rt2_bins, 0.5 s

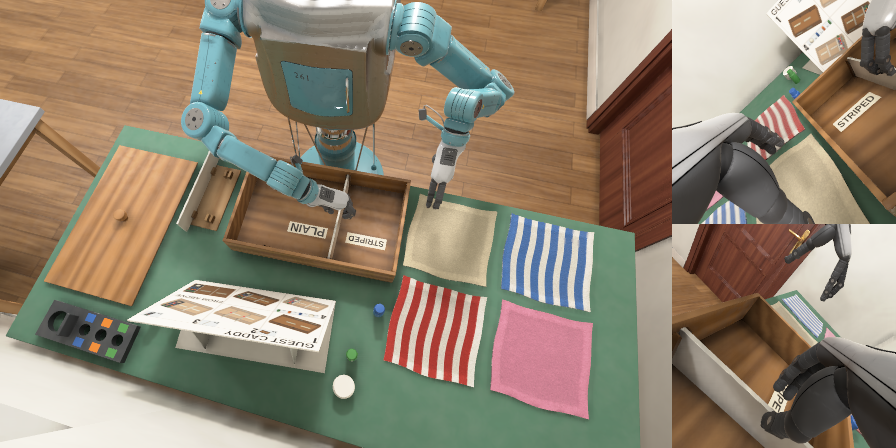R 454 119 100, 0 9 -100, -3 100 9, 26, tips 15 26 125, 21 68 126, 4 67 125. L 364 363 180, 0 0 -100, -100 0 0, 96, tips 15 12 123, 21 -106 124, 4 -106 125. Base. Camera 862 242 1063, -36 -12 -93, -21 98 -4

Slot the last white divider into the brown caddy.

0 127 99 158 128 128 128 181 128 128 128 128 129 128 128 128 128 128 128 128 128 128 128 0 128 128 128 128 128 128 128 128 128 128 128 128
